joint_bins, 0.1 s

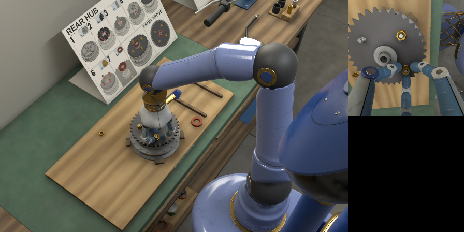R joints 48 14 58 120 -15 53 -128, 419 23 111, 0 0 -100, -83 55 0, 20, tips 0 -18 146, 16 9 146, -15 9 146. Torso joints 466. Camera -63 538 1157, 37 -46 -80, -77 -63 0

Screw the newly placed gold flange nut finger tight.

128 128 128 128 128 128 129 27 128 131 128 125 127 128 131 126 128 128
